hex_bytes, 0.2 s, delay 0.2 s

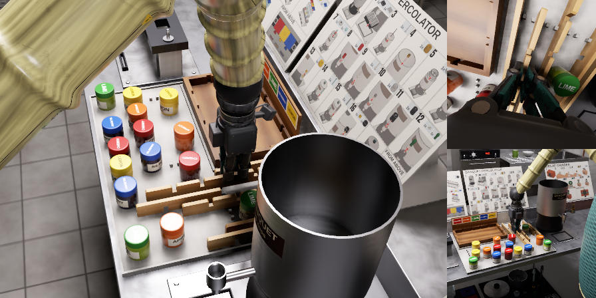R 40 787 751, 0 100 0, 28 0 -96, 7. Camera 842, 2 69 72, 100 -2 0

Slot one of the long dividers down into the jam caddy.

8647276C97F67F469EFEF
